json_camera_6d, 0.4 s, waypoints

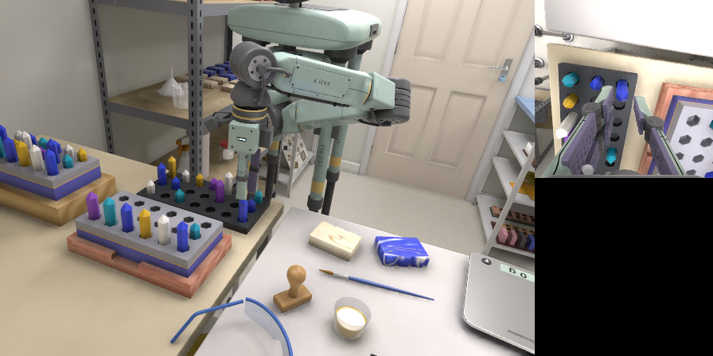R -47 18 745, -9 88 46, -23 43 -87, 25. Base. Camera 1370, 9 -88 -47
{"arm": {"position": [-0.047, 0.018, 0.745], "rotation": [0.969, 0.184, -0.163, -0.229, 0.432, -0.873], "gripper": 0.025}, "base": [0.000, 0.000, 0.000]}

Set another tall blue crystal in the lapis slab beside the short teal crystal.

{"arm": {"position": [-0.050, 0.047, 0.763], "rotation": [0.958, 0.206, -0.198, -0.271, 0.437, -0.858], "gripper": 0.025}, "base": [0.000, 0.000, 0.000]}
